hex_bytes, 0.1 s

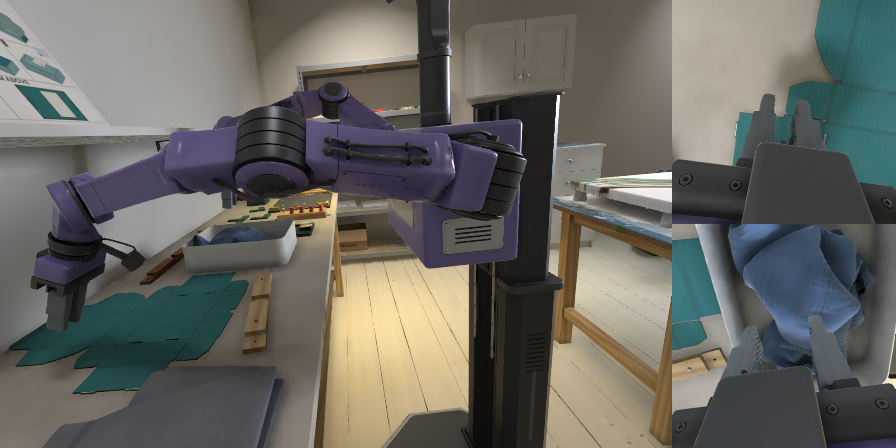R -345 175 1043, -14 99 0, -3 -1 100, 45. L -482 256 520, -41 91 0, 1 0 100, 18. Base. Camera 363, -2 25 97, 100 9 0

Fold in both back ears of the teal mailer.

8A374488F7FC868813A8D8047F581B80183F7FDEED800800800
